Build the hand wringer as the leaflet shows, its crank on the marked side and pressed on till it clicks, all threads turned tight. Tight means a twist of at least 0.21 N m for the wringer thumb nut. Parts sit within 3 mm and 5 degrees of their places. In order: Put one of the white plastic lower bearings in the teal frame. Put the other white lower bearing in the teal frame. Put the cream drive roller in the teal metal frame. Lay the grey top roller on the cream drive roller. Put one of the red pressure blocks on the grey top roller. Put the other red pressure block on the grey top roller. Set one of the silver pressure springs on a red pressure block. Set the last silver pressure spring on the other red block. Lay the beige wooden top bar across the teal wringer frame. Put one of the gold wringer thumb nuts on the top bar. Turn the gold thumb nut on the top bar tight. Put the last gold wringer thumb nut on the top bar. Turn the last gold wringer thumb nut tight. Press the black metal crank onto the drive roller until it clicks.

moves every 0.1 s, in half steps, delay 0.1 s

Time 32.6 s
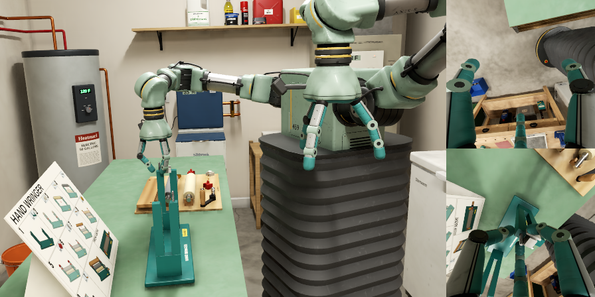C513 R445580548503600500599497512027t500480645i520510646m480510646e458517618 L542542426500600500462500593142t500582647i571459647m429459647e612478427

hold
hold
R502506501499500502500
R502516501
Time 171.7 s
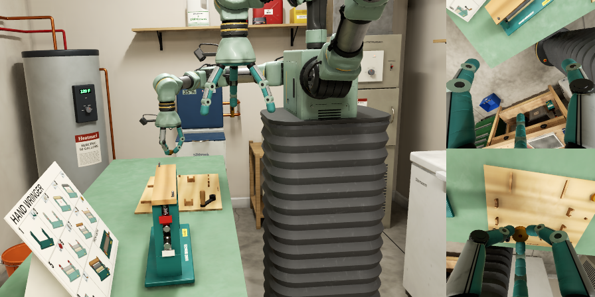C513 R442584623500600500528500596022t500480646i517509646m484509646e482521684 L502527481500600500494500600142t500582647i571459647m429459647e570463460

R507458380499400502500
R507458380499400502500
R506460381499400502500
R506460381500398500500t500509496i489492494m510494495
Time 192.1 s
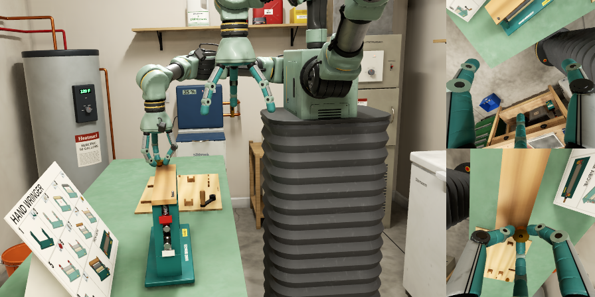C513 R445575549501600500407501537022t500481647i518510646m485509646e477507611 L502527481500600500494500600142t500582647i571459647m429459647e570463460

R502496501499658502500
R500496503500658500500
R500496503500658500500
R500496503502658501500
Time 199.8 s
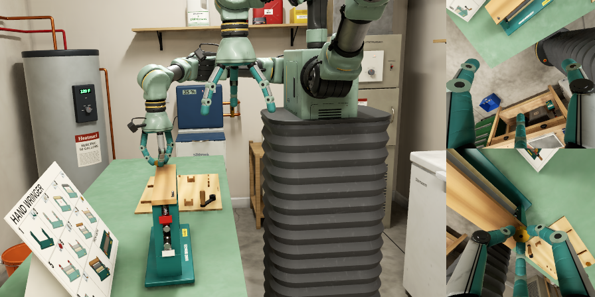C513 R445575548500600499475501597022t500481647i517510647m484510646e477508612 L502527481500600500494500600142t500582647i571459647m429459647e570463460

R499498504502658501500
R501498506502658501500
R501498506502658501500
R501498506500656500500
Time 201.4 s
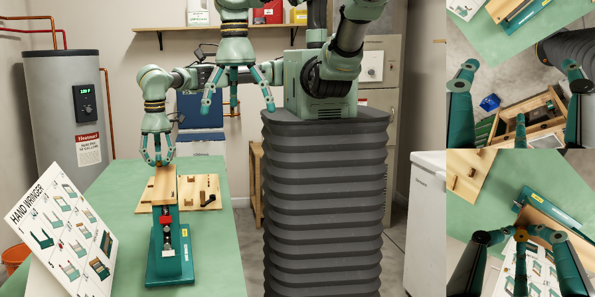C513 R445575548500600501494501400022t500482647i518510647m484510646e476518612 L502527481500600500494500600142t500582647i571459647m429459647e570463460

R505498504500648500500t500499500i500501500m499500500
R505498504500610500500t500498500i502501500m498501500
R504498501500566500500t500497500i502502500m497502500
R503498503t500496500i503502500m496502500
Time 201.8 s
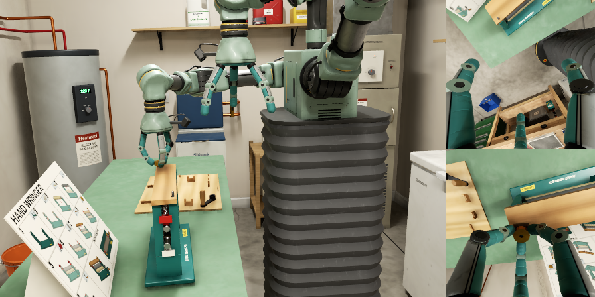C513 R445575548501600501435501424027t500479647i520511647m482511646e477522611 L502527481500600500494500600142t500582647i571459647m429459647e570463460

Rt500496500m496502500
Ri502501499m497501500
Ri500500499
hold
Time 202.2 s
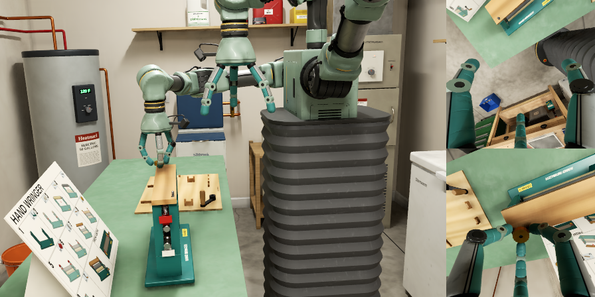C513 R445575548501600501431501427034t500475647i522513647m479513646e477522611 L502527481500600500494500600142t500582647i571459647m429459647e570463460

R503496503499498502500
R503496503499466502500
R503496503500420500500
R503498503500380500500
R503498503500358500500
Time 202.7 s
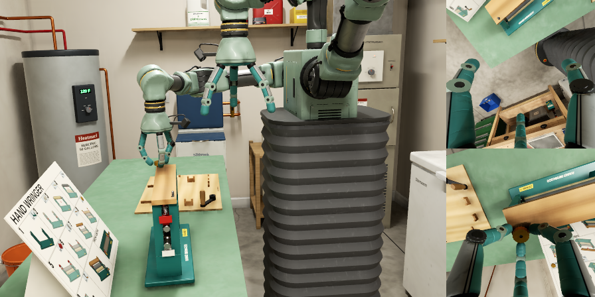C513 R445575548500600500442500418034t500475647i522513647m478513647e476521612 L502527481500600500494500600142t500582647i571459647m429459647e570463460

R503498503500348500500
R503496503500346500500
R503496503500344500500
R503496503500344500500
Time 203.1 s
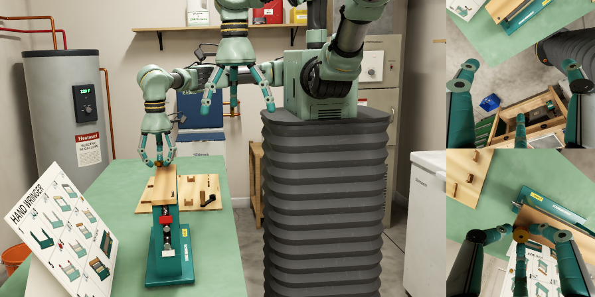C513 R445575548500600501516501401034t500475647i522513647m478513647e476518612 L502527481500600500494500600142t500582647i571459647m429459647e570463460

R503496503500344500500
R505498504500344500500e501492493
R505496504500344500500
R505498504500344500500
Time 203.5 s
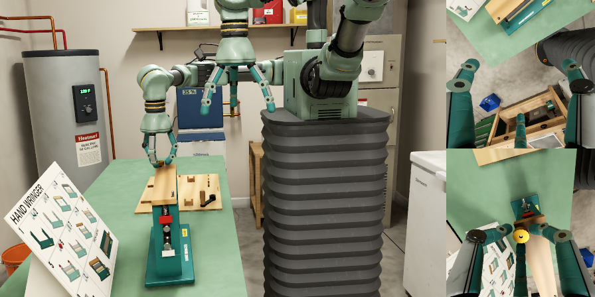C513 R445575548499600501589501454034t500475647i522513647m478513647e476514612 L502527481500600500494500600142t500582647i571459647m429459647e570463460

R502498504500342500500
R502498504500342500500
R502496504500344500500
R503496503500344500500
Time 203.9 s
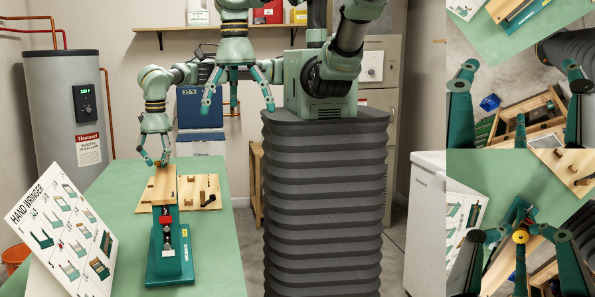C513 R445575548499600500593500536034t500475647i522513647m478513647e476511612 L502527481500600500494500600142t500582647i571459647m429459647e570463460

R505496504500344500500
R503498503500344500500
R503496503500344500500
R503498503500344500500
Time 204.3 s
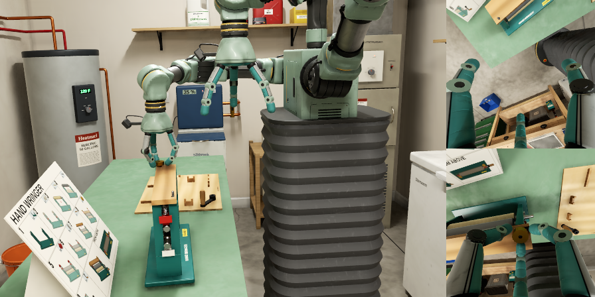C513 R445575548499600500537500593034t500475647i522513647m478513647e477509612 L502527481500600500494500600142t500582647i571459647m429459647e570463460

R503496503500342500500
R502496504500342500500
R503496503498344499500e503500493
R502498504498344499500
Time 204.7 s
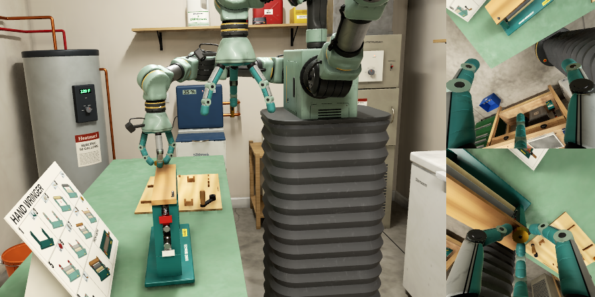C513 R445575548500600500465500594034t500475647i522513647m478513647e477507612 L502527481500600500494500600142t500582647i571459647m429459647e570463460

R503498503500344500500
R502498504500344500500t500502500i499499500m501499500
R505496504500342500500t500506500i491495500m508495500
R505498504500344500500i496497500
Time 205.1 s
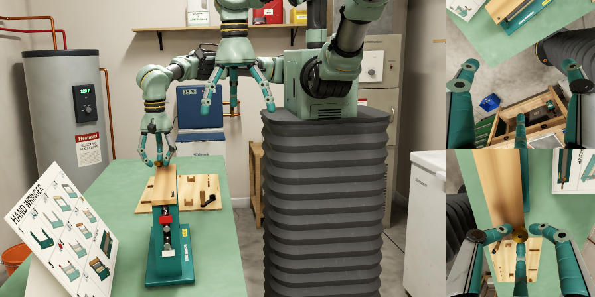C513 R445575548500600500407500537033t500475647i521513647m478513647e477506611 L502527481500600500494500600142t500582647i571459647m429459647e570463460

R505496504500376500500t500506500i495497500m504497500
R503498503500422500500t500503499i497498499m502499499
Rt500511495i486491493m514494493
Rt500517491i478486486m523490487
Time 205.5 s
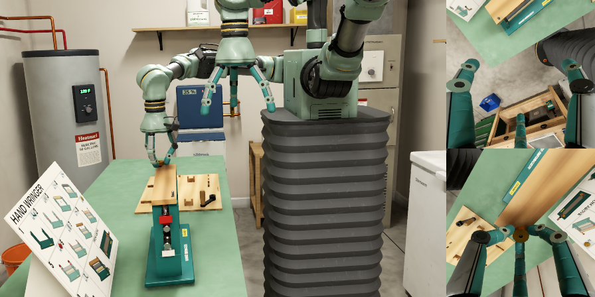C513 R445575548501600500406501466024t500480647i517511647m482509647e478505610 L502527481500600500494500600142t500582647i571459647m429459647e570463460

Rt500517491m523490487
R503496503
Rt500518490i477485484m525490485
Rt500521489i474483482m528489483
R503496503500534500500t500522487i472482479m530488480
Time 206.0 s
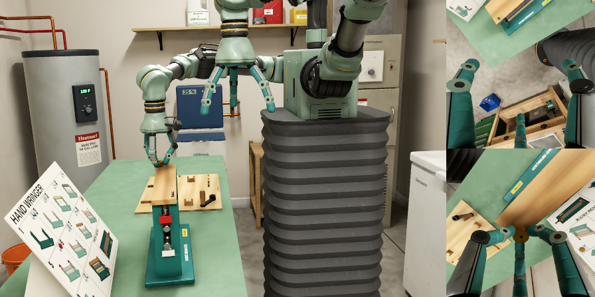C513 R445575548501600500407501463021t500481646i516510646m484507646e478505610 L502527481500600500494500600142t500582647i571459647m429459647e570463460

R503496503500578500500t500522488i472482480
R503496503500620500500
R503496503499644502500
R503496503499654502500e496518499
